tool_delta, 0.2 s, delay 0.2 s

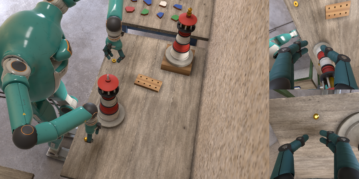R -142 1407 709, 0 100 -1, 23 1 97, 30, tips 0 -24 145, 12 23 146, -12 23 147. L -50 1234 1069, 0 100 0, 83 0 -55, 34, tips 0 26 146, 12 -25 147, -12 -25 147. Base. Camera 1504, 4 82 58, 100 -4 0

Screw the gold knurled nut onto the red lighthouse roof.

R548508545499500480499t500500500i500500500m500500500 L572477570499500486501i500500500 B500500500
